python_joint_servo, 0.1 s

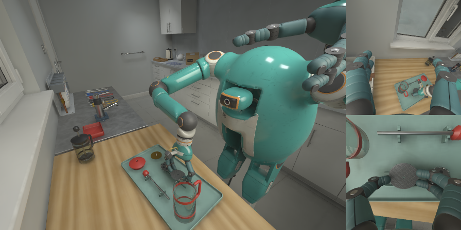R joints 75 33 -76 109 -124 84 -12, 408 -14 37, 23 4 -97, 22 -97 1, 49, tips 0 -34 132, 12 32 133, -12 33 133. L joints 37 90 28 140 -98 71 -30, 398 246 517, 89 -33 -32, -27 -94 21, 126, tips 0 75 145, 12 -74 147, -12 -74 147. Torso joints 476. Base. Camera 645 387 546, -44 -78 -45, -86 50 -4
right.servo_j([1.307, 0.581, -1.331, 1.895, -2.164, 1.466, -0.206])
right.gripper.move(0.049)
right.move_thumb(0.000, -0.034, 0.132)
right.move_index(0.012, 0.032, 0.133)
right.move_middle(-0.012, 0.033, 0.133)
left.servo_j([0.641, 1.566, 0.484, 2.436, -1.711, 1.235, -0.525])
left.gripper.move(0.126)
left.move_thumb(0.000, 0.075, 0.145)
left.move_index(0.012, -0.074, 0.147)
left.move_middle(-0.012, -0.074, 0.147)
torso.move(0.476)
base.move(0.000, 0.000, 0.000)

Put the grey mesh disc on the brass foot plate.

right.servo_j([1.277, 0.657, -1.278, 1.937, -2.109, 1.489, -0.115])
right.gripper.move(0.034)
right.move_thumb(0.000, -0.028, 0.131)
right.move_index(0.012, 0.028, 0.132)
right.move_middle(-0.012, 0.029, 0.132)
left.servo_j([0.641, 1.567, 0.483, 2.436, -1.711, 1.235, -0.524])
